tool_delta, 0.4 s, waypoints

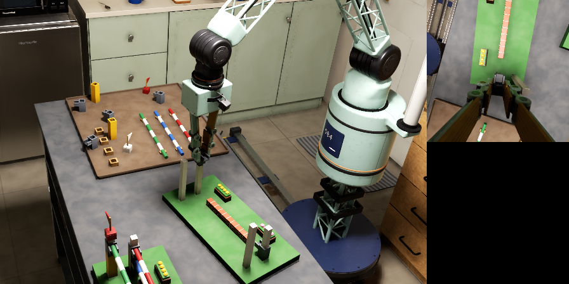R 43 936 1274, 0 100 0, -80 0 -60, 23. Base. Camera 1122, 5 58 82, 100 -9 0

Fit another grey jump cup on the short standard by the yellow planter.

R500500510500500500491 B500500500
